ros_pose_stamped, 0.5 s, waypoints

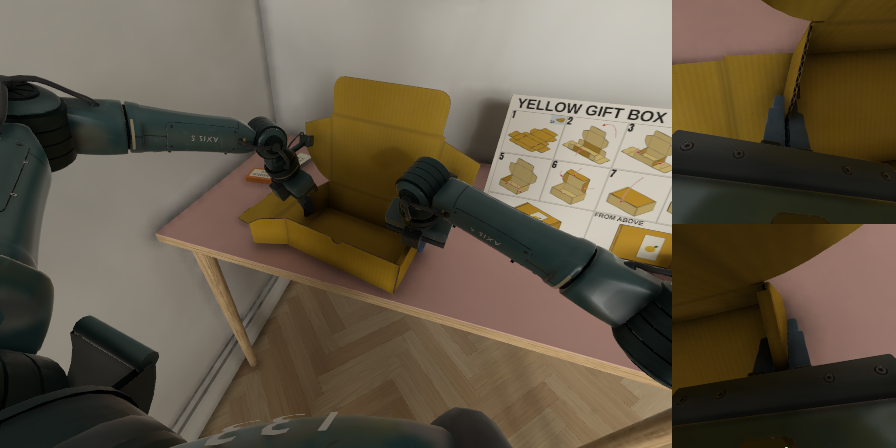R 548 41 24, 37 -6 -93, -14 -99 1, 10. L 562 306 36, 34 -16 -93, -41 -91 1, 2. Base. Head 24 41. Camera 103 32 435, 70 30 -65, 40 -92 0
right_pose: {position: {x: 0.5478, y: 0.0413, z: 0.0242}, orientation: {x: 0.979, y: -0.068, z: 0.192, w: 0.016}}
right_gripper: {position: 0.0095}
left_pose: {position: {x: 0.5618, y: 0.3063, z: 0.0356}, orientation: {x: 0.960, y: -0.206, z: 0.185, w: 0.044}}
left_gripper: {position: 0.0021}
base: {forward: 0.0000, left: 0.0000, turn_left: 0.000}
head: {pan: 0.411, tilt: 0.714}

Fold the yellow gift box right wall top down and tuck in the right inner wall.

right_pose: {position: {x: 0.5497, y: 0.0421, z: 0.0122}, orientation: {x: 0.975, y: -0.068, z: 0.212, w: 0.022}}
right_gripper: {position: 0.0000}
left_pose: {position: {x: 0.5606, y: 0.2839, z: 0.0306}, orientation: {x: 0.968, y: -0.085, z: 0.233, w: 0.023}}
left_gripper: {position: 0.0317}
base: {forward: 0.0006, left: 0.0003, turn_left: -0.001}
